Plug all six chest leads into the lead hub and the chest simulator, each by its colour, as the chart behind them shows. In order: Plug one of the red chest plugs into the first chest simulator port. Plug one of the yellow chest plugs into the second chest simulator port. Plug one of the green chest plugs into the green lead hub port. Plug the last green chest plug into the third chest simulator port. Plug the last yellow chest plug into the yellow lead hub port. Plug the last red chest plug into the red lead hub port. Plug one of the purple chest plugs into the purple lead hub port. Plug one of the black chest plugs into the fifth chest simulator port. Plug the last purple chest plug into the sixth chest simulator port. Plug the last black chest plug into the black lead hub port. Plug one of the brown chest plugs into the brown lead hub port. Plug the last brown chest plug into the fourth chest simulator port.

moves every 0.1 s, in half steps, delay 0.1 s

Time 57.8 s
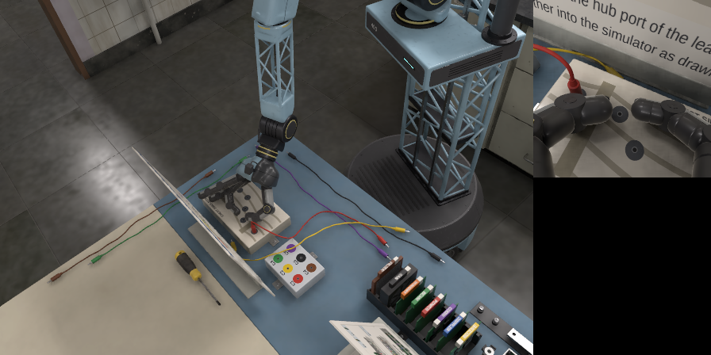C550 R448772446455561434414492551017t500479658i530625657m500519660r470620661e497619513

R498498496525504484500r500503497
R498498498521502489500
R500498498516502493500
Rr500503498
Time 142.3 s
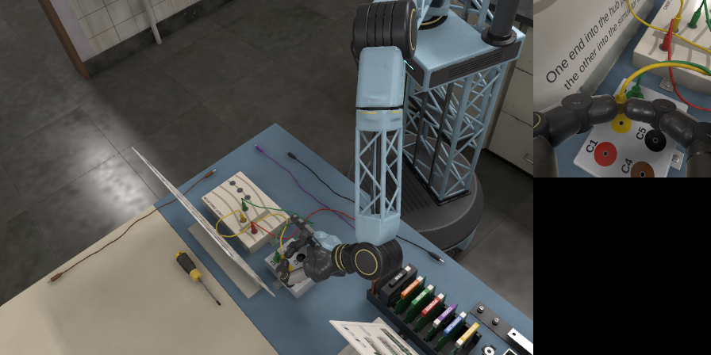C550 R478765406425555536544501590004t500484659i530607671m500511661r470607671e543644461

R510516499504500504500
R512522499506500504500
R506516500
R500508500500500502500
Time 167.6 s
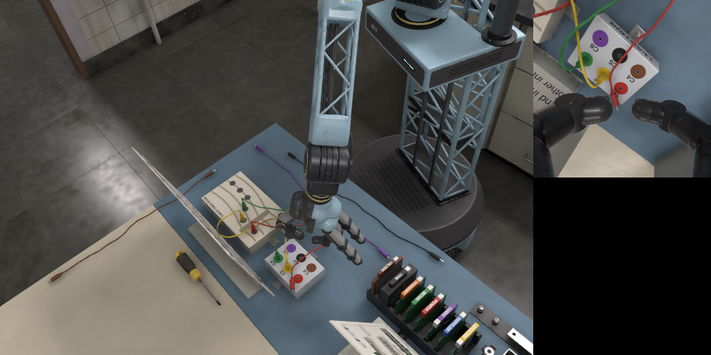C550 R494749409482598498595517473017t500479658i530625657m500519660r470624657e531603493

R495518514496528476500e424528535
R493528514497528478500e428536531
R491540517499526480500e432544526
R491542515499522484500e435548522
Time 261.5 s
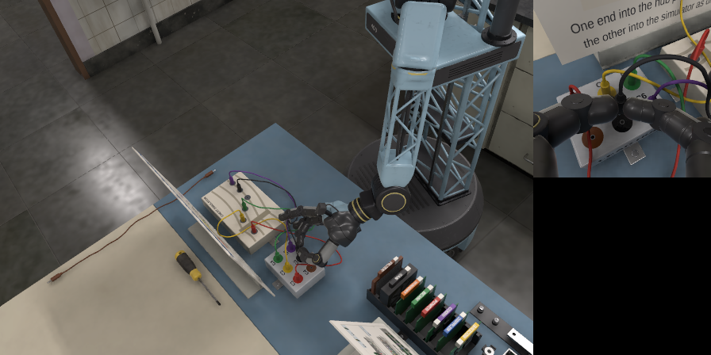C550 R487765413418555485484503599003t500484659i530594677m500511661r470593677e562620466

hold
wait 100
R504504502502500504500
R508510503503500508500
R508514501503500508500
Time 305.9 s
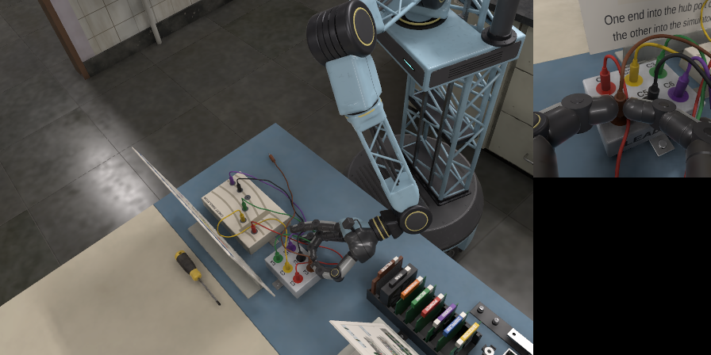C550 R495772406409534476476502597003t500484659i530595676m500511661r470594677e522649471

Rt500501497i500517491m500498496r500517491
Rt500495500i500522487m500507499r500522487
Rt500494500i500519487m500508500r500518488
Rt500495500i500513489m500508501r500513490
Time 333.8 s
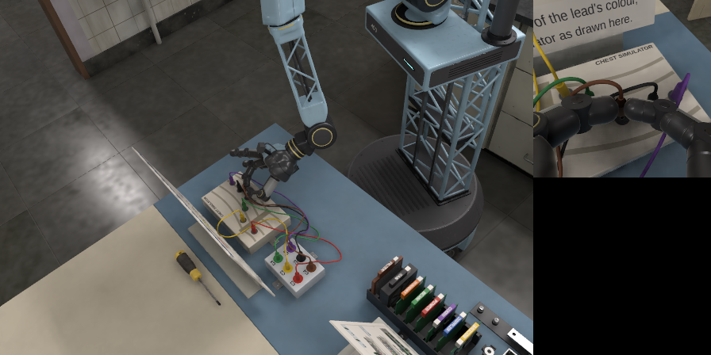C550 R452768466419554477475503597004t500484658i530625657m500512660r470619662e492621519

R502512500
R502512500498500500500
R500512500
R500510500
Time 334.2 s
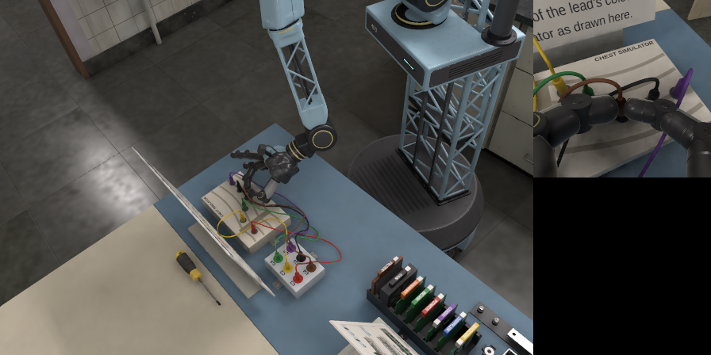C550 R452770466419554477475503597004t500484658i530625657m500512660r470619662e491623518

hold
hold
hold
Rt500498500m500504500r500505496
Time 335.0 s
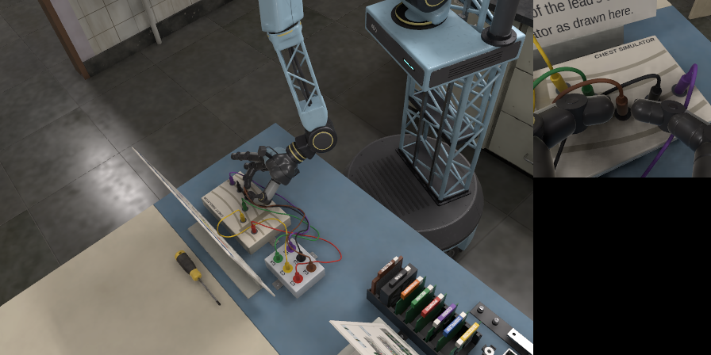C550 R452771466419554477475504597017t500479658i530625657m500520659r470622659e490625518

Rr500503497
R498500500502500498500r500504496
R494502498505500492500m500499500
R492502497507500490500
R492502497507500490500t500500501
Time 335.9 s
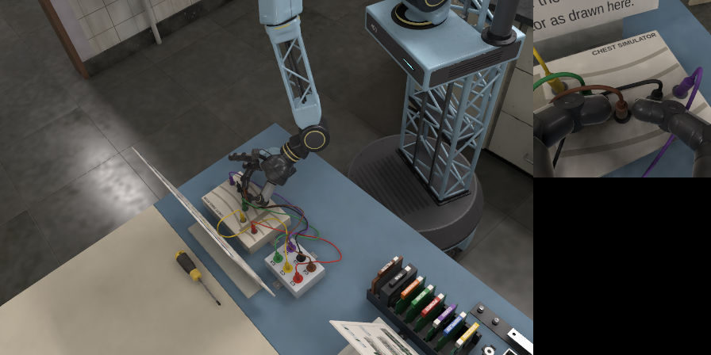C550 R450772466423561480475500597018t500478658i530625657m500519660r470622659e492621520

hold
Rt500503500m500496500r500503498
Rt500505500m500495500
Rm500495500
Rt500504500m500495500
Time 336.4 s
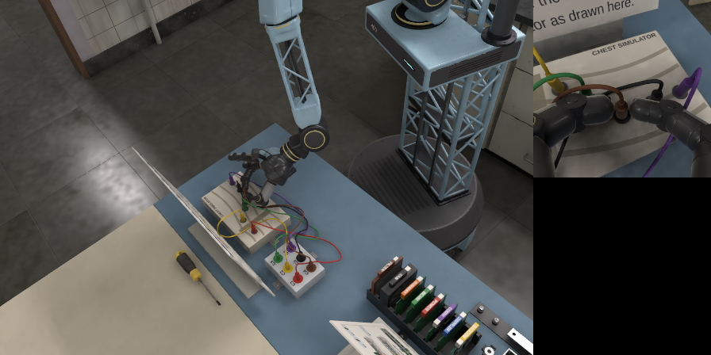C550 R450772466423561480475500597012t500481658i530625657m500516660r470624658e492621520

Rt500499499m500499499
Rt500504497i500496503m500491495r500497503
Rt500509494i500493506m500484490r500493506
Rt500513493i500493506m500479488r500493506
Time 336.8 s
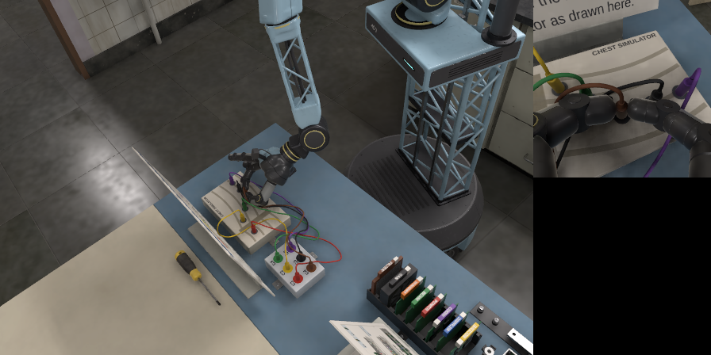C550 R450772466423561480475500597007t500483657i530622659m500513659r470623658e492621520

Ri500492506r500492506
Ri500492506r500492506
R502498498i500492506r500492506
Ri500492505r500492505
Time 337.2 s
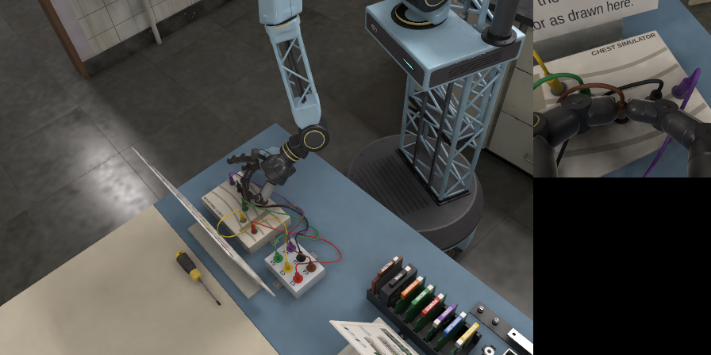C550 R450772466423561480475500597005t500484657i530613666m500513660r470613666e492621520

Rt500512494i500492505r500492505
Rt500512493i500492505r500492505
Ri500512492r500512492
R500500498i500512492m500479487r500512492
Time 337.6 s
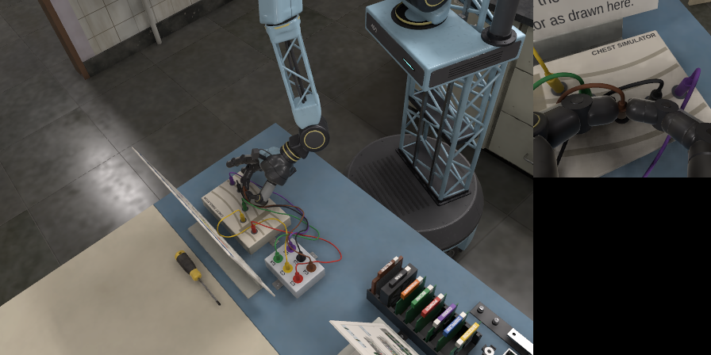C550 R450772466423561481475500597005t500485657i530605672m500513660r470607670e492621520

R500500498i500512492r500511491
Ri500510492r500506495
Ri500508493r500504496
Rr500505496
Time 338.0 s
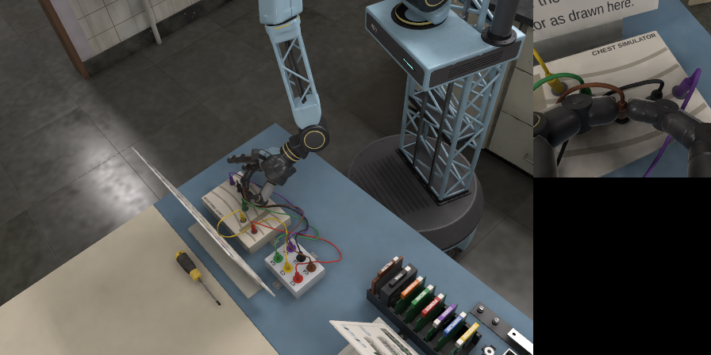C550 R450772466423561481475500597005t500485657i530621660m500513660r470618663e492621520

Ri500504496
hold
R500500500
hold
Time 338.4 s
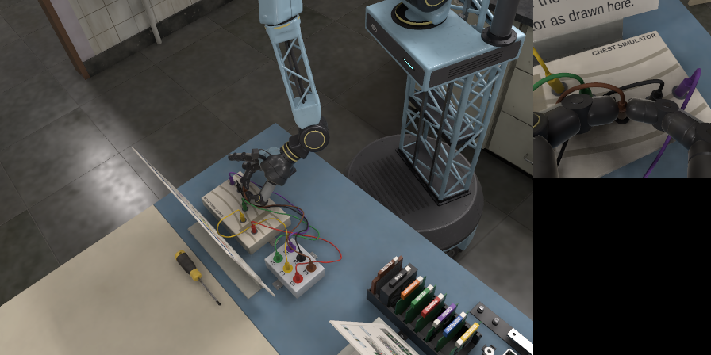C550 R450772466423561481475500597005t500485657i530626656m500513660r470622660e492621520

hold
R500506500
R500512500
R500516500
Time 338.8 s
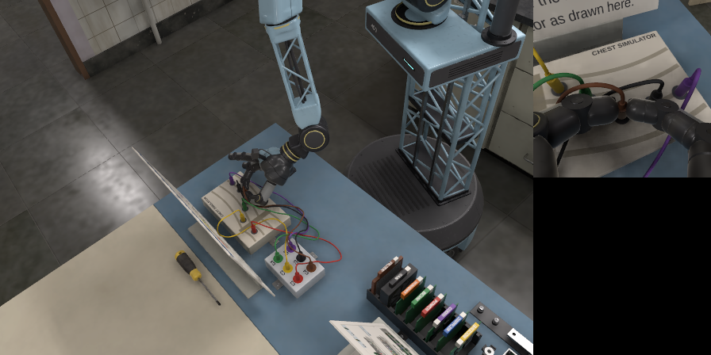C550 R450772466423561480475500597005t500485657i530626656m500513660r470622659e492621520

R502518498
R502522500
R500522500
hold
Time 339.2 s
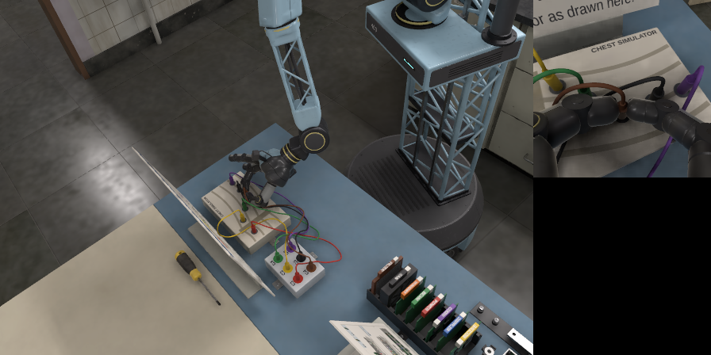C550 R450774466423561480475500597005t500485656i530626656m500513659r470622659e491623519

R502516498
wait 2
R502510498
R502506498
R502500498
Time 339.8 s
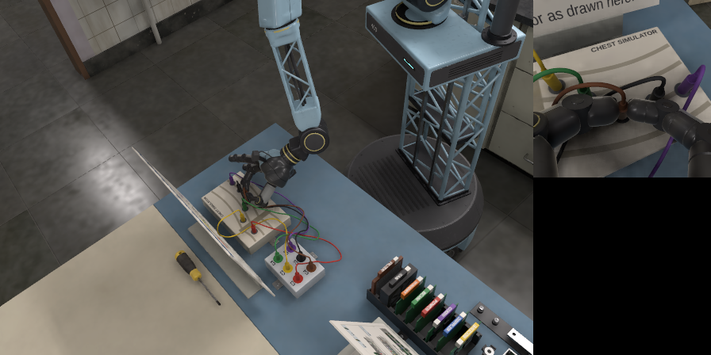C550 R450774466423561480475500597005t500485656i530626656m500514659r470622659e491623519

R502496498
hold
R502498498
hold
R500498500
Rt500497502i500499501m500500499r500503497
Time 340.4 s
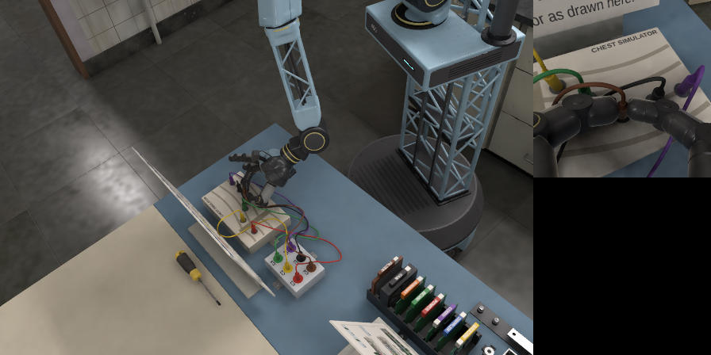C550 R450773466423561481475500597005t500485657i530626656m500514660r470622659e491622519

Rt500493502m500506501
Rt500492501m500507500
R500500500t500492501m500506500r500503497
Rm500502500
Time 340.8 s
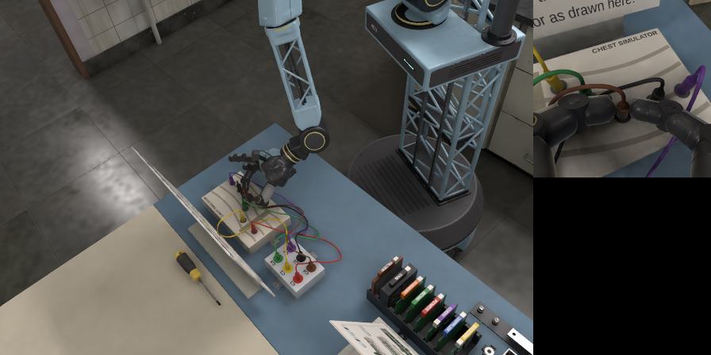C550 R450773466423561480475500597016t500479658i530625656m500519660r470622659e491622519

Rr500504496
R502500502m500499500
R512492503t500499500m500499500
R524482506
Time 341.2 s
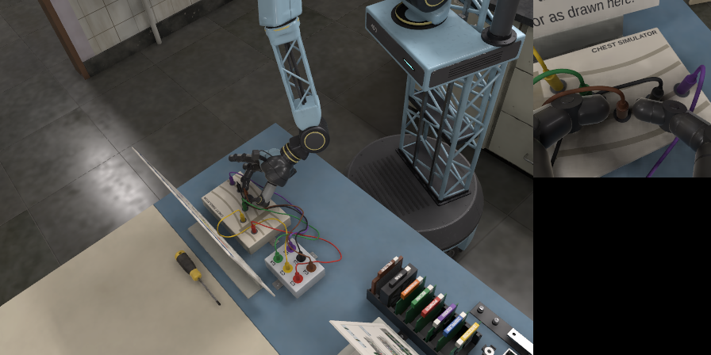C550 R451773466423561480475500597020t500476658i530625656m500520660r470622659e491622519

R530478506t500501500
R526480506t500502500
R516490505t500503500
hold
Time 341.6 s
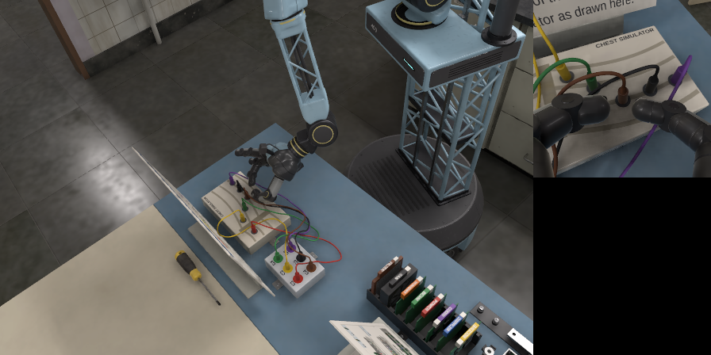C550 R456769467423561480475500597019t500477658i530625656m500519660r470622659e494618520

R500500500
hold
R502496502t500498500m500502500
R519482509500498498500t500494500m500506500
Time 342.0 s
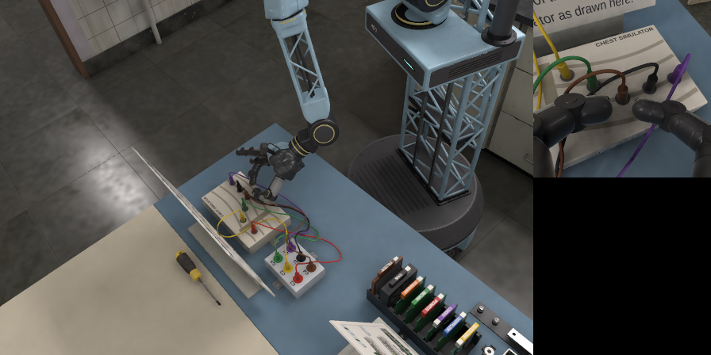C550 R457768468423561480475500597018t500478658i530625656m500520660r470622659e494617520

R539462516502494498500t500491500m500509500
R553442521502490498500t500489500m500510500
R559432518502488496500t500488501m500511501
R555426511503482492500
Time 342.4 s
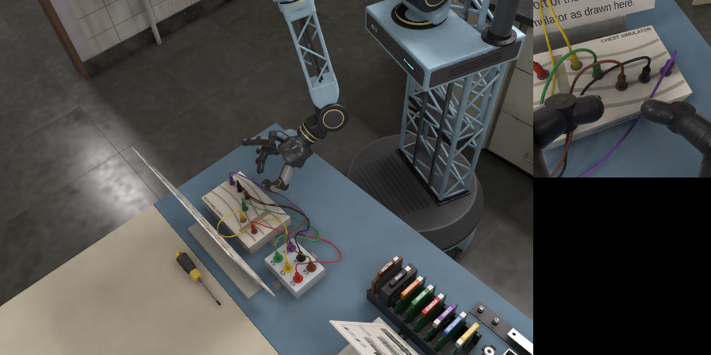C550 R467757471426563476469500595040t500467658i530625656m500531660r470622659e501605525

R548422501505478492500
R542420491507474490500t500498501
R535422486507472488500
R527424480509470485500
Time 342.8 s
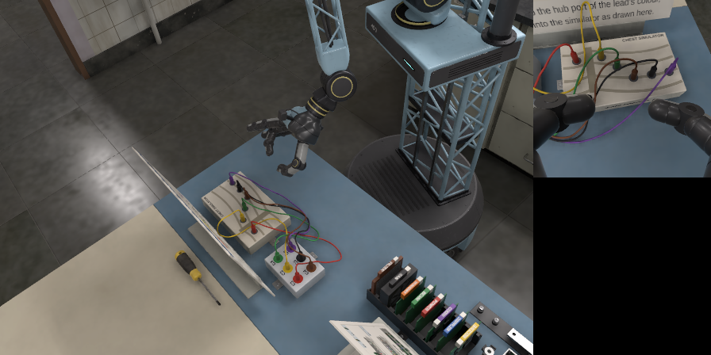C550 R477741470436569466452499588049t500462659i530625656m500535661r470622659e517585536

R522426475511470483500
R518430473509472483500
R516438475509472485500
R511448479509476487500
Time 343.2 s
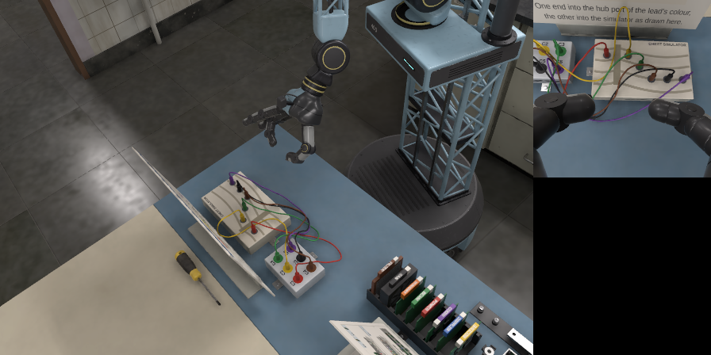C550 R481728465450577461437499578049t500462659i530625656m500535661r470622659e531574544

R507458482507482488500
R505472486503488492500
R502488494502494496500
hold
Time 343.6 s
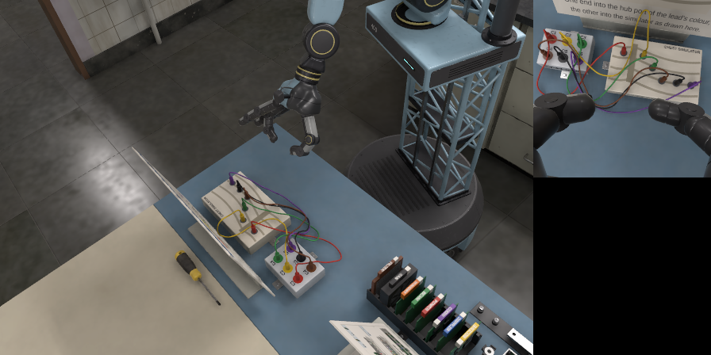C550 R483721462460582459428500570049t500462659i530625656m500535661r470622659e544568546

hold
hold
hold
hold
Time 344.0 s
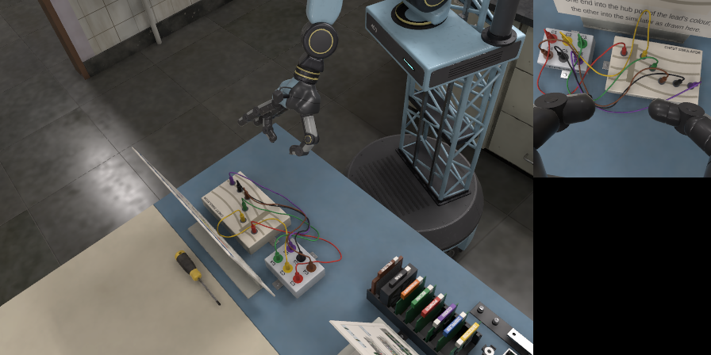C550 R483721462460582459428500570049t500462659i530625656m500535661r470622659e544568546

hold
hold
hold
hold
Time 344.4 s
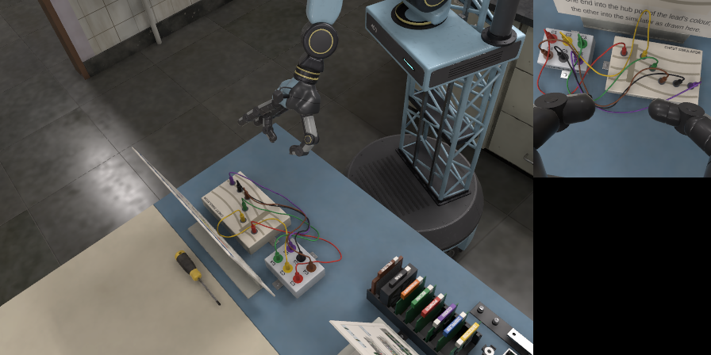C550 R483721461460582459428500570049t500462659i530625656m500535661r470622659e544568546

done
